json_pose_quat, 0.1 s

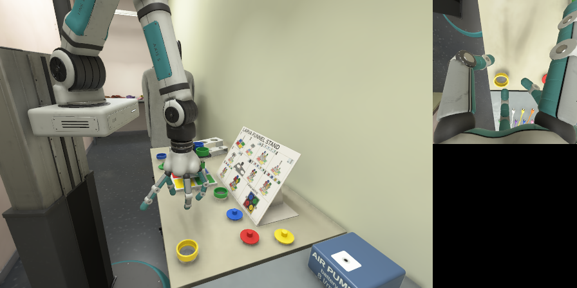R 386 -165 132, 0 1 -100, 80 -60 -1, 70, tips 0 -43 147, 112 -37 130, 25 34 147, -25 35 147, -112 -37 129. Base. Camera 442 -684 473, 7 94 -32, 100 -7 2
{"arm": {"position": [0.386, -0.165, 0.132], "rotation": [0.006, -0.894, -0.449, -0.001], "gripper": 0.070, "thumb": [0.000, -0.043, 0.147], "index": [0.112, -0.037, 0.130], "middle": [0.025, 0.034, 0.147], "ring": [-0.025, 0.035, 0.147], "little": [-0.112, -0.037, 0.129]}, "base": [0.000, 0.000, 0.000]}

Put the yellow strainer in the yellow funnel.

{"arm": {"position": [0.392, -0.213, 0.105], "rotation": [0.002, -0.896, -0.445, 0.000], "thumb": [0.000, -0.042, 0.147], "little": [-0.112, -0.036, 0.129]}}
